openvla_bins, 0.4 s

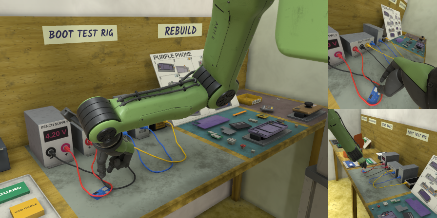R -144 155 689, -32 85 42, 51 -22 83, 3, tips 15 34 124, 16 60 126, 6 44 74, -10 40 66. Base. Camera 426, 0 -95 -32

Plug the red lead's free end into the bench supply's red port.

128 128 128 128 128 128 8 128 128 128 128 128 128 128 128 128 128 128 128 128 128 133
